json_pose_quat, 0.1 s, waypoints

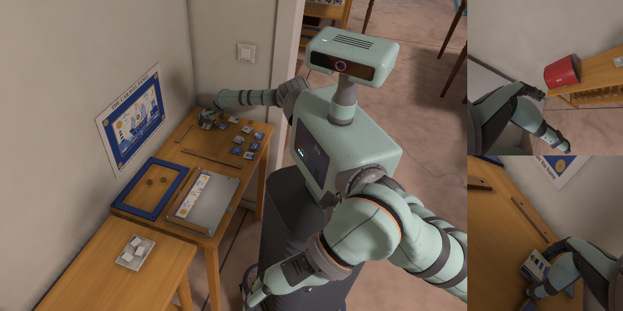R 217 -710 12, 0 0 -100, 83 -56 0, 60, tips 12 3 104, 18 76 105, 3 76 105. L 376 414 575, 0 0 -100, -100 0 0, 81, tips 13 10 103, 18 -89 104, 3 -90 105. Base. Camera 511 601 1092, -23 -68 -70, -95 31 0
{"right": {"position": [0.217, -0.710, 0.012], "rotation": [0.001, 0.883, 0.470, -0.001], "gripper": 0.060, "thumb": [0.012, 0.003, 0.104], "index": [0.018, 0.076, 0.105], "middle": [0.003, 0.076, 0.105]}, "left": {"position": [0.376, 0.414, 0.575], "rotation": [0.001, -0.707, 0.707, -0.001], "gripper": 0.081, "thumb": [0.013, 0.010, 0.103], "index": [0.018, -0.089, 0.104], "middle": [0.003, -0.090, 0.105]}, "base": [0.000, 0.000, 0.000]}

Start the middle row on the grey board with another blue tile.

{"right": {"position": [0.218, -0.710, 0.011], "rotation": [-0.003, 0.883, 0.470, 0.002], "gripper": 0.058, "thumb": [0.012, 0.005, 0.104], "index": [0.018, 0.074, 0.105], "middle": [0.004, 0.075, 0.105]}, "left": {"position": [0.377, 0.414, 0.575], "rotation": [0.000, -0.707, 0.707, 0.000]}, "base": [0.000, 0.001, 0.000]}
